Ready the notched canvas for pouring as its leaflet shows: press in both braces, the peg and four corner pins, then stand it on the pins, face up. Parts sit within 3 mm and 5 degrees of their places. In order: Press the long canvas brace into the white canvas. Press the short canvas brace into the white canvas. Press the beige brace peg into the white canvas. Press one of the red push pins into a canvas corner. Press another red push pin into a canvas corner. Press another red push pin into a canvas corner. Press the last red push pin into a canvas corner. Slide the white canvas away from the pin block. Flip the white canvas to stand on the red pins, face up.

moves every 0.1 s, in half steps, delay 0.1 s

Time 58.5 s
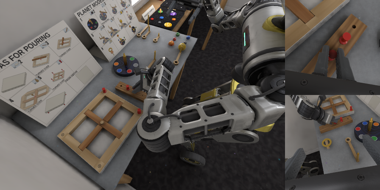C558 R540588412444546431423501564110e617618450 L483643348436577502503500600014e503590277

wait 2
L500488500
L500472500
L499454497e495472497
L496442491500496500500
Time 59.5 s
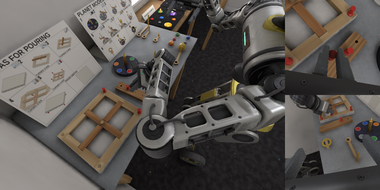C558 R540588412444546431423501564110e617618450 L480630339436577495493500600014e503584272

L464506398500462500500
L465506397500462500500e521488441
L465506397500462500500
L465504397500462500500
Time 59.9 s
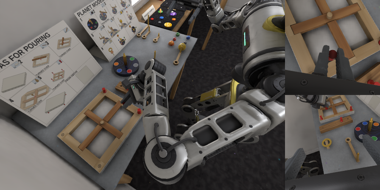C558 R540588412444546431423501564110e617618450 L472631317440577478465499594014e507582259

L465504397498462499500
L464506398498462499500
L466506399500462500500
L469504399500462500500
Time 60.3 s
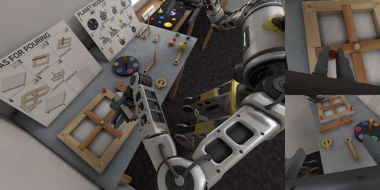C558 R540588412444546431423501564110e617618450 L465632295449577462440500580014e513581248

L468504400499462502500
L469508403499462502500
L473514417500468500500
L477518433500476500500
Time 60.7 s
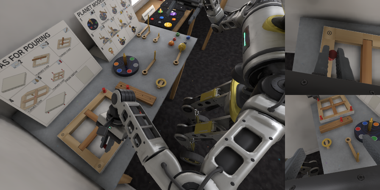C558 R540588412444546431423501564110e617618450 L458633273462577449420500559014e517581242

L486518458500486500500e501496498
L494518481500494500500
L498510495499498502500
hold
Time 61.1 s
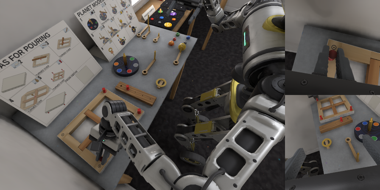C558 R540588412444546431423501564110e617618450 L455637266467577445414500552014e518580241

L501500503500500500500
hold
L498500499
L491500491
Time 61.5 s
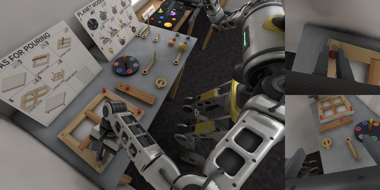C558 R540588412444546431423501564110e617618450 L455638266467577445414500551014e518581241

L484502484
L481504480
L483506481
L489506487
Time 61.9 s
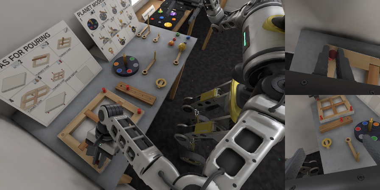C558 R540588412444546431423501564110e617618450 L452638263467577445414500551014e518581241

L494506494
L498510499
L500514500
L500516500
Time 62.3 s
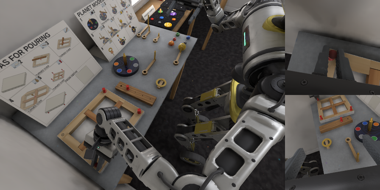C558 R540588412444546431423501564110e617618450 L451640261467577445414500551014e518581241

L499518502
L499522502
L501524503
L501528503
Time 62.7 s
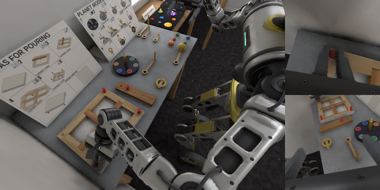C558 R540588412443546431423501564110e617618450 L451642261467576444414499551014e518582242

L502532501
L502526501
hold
L500516500
L500506500
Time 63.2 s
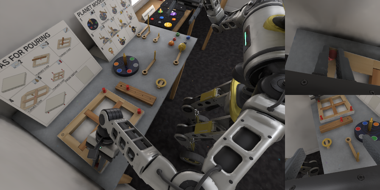C558 R540588412443546431423501564110e617618450 L451643261466575444414499551014e518583242

L500498500
L500490500
L500488500
hold
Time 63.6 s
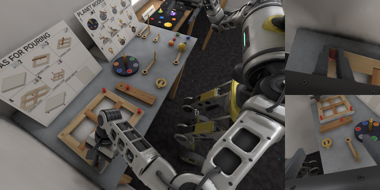C558 R539588412444546431423501564110e617618450 L451642261467577445414500552014e518582241

hold
hold
L500504500
L500508500500500500514
hold
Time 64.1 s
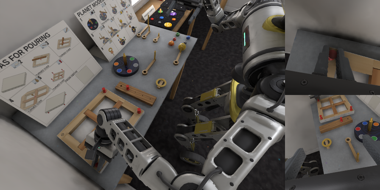C558 R540588412444546431423501564110e617618450 L451642261467577445414500551014e518582241

hold
hold
hold
L500490500
L502478501
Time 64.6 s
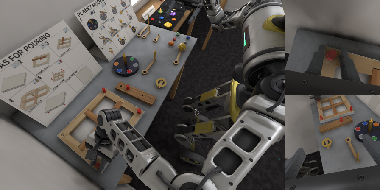C558 R540588412444546431423501564110e617618450 L451642261467577445414500551028e518582242

L504464514500504500500
L506460531500510500500
L512468557499520502500
L518482579499528502500
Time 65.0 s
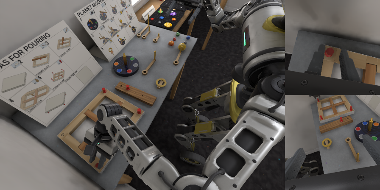C558 R540588412444546431423501564110e617618450 L451636265465577447416500555028e518581241

L521492594499532502500
L522498601499534502500e477498529
L526500603498534499500e476498532
L526498603500534500500
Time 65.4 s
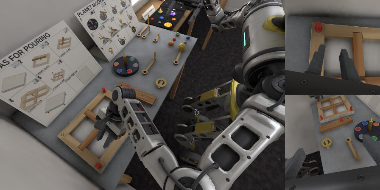C558 R540588412444546431423501564110e617618450 L456633284452576456431499572028e515581245

L526498603499534502500
L525498605499534502500
L525498605500536500500
L526498603500536500500
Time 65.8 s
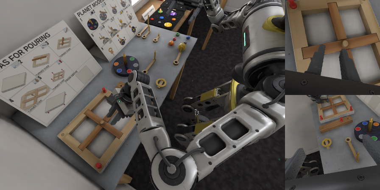C558 R540588412444546431423501564110e617618450 L462633307442575469452499588028e509582254

L526500603499536502500
L526500606499534502500e477500558
L526500606499534502500
L526500603501534503500
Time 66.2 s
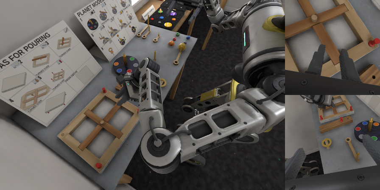C558 R540588412444546431423501564110e617618450 L467633329435574485477500597028e505584266

L526506594500532500500
L522510580500528500500
L515512556500520500500
L509512530500510500500
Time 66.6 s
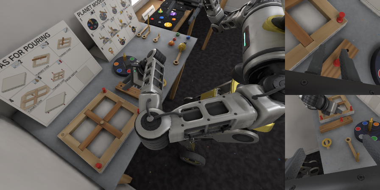C558 R540588412444546431423501564110e617618450 L473633350433574500500500600028e502585278

L503506511502504501500
L501502503
hold
hold
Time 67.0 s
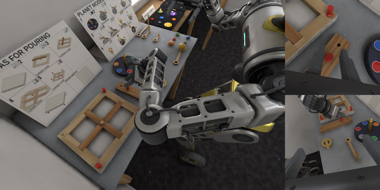C558 R540588412444546431423501564110e617618450 L474635354432574503505500600028e502586281

L501512498
L499524497
L498532499
L498532499
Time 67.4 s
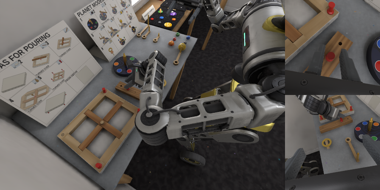C558 R540588412444546431423501564110e617618450 L474638353432574503505500600028e502588281

L500526500
L500514500
hold
L500502500
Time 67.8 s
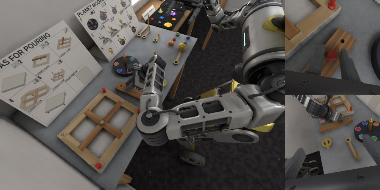C558 R540588412444546431423501564110e617618450 L474643353432574503505500600028e503590281

L500500500500500500471
hold
hold
hold
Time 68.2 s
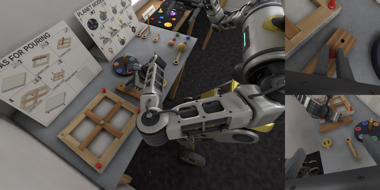C558 R540588412444546431423501564110e617618450 L474643353432574503505500600014e503590281

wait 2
L500490500
L500476500e496480500
L499456497
L492442493500498500500
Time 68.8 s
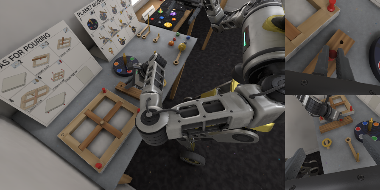C558 R540588412444546431423501564110e617618450 L474639353432573504505500600014e502589281

L478450479498494499500
L458466464500490500500
L439484444500484500500
L427498433500482500500
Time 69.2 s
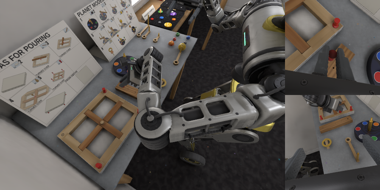C558 R540588412444546431423501564110e617618450 L467630348432574500499500600014e502583277

L423504428500480500500
L423506428500480500500
L423506428500480500500e507492470
L422504425500480500500e505492478
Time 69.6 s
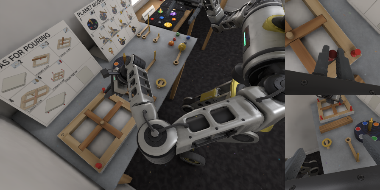C558 R540588412444546431423501564110e617618450 L451631332434574489484500599014e504582269

L422502425499480502500e504494484
L423504428499480502500
L423504428502480501500
L423504428502480501500
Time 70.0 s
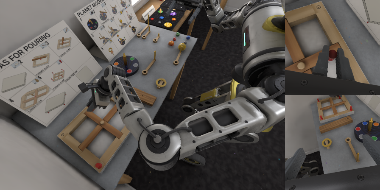C558 R540588412444546431423501564110e617618450 L434632316436574479469500595014e504581265

L423504428499480502500
L426506432499482502500
L437512440500484500500
L451520452500488500500
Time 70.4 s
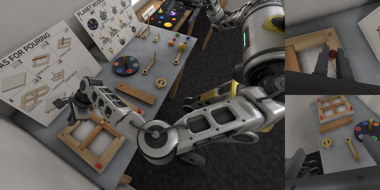C558 R540588412444546431423501564110e617618450 L417633300439574470456500590014e504582268

L471522473500492500500
L487518491
hold
L501504503
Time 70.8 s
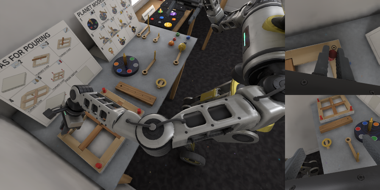C558 R540588412444546431423501564110e617618450 L411637295441574467451500587014e503584273

hold
hold
L487502495
L474504493
